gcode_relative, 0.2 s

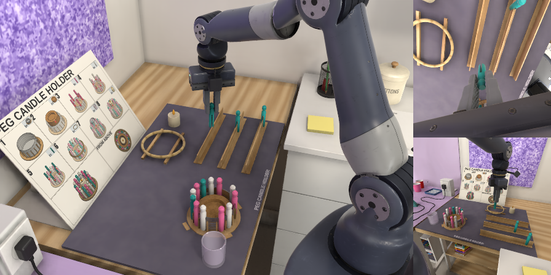R 556 -42 973, 1 0 -100, -55 -84 0, 13. Base. Camera -78 623 1567, 56 -57 -60, -72 -70 -1

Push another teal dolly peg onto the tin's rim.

G91 G1 X-26.4 Y28.1 Z-0.6 A0.2 B0.2 C7.9 S10.0
